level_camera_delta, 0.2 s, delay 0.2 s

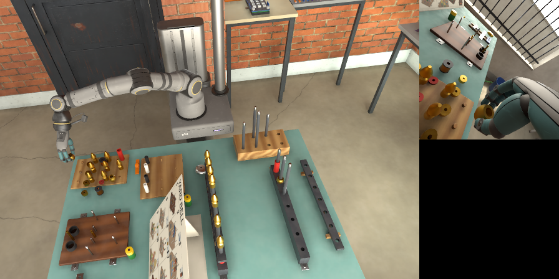R -610 950 824, 0 100 1, -14 1 -99, 20, tips 13 23 104, 20 55 105, 5 57 105. Base. Camera 1070, -4 73 68, 100 5 0

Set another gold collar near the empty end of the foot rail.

R499501500500500500485t501509498i500496499m499495499 B491518489
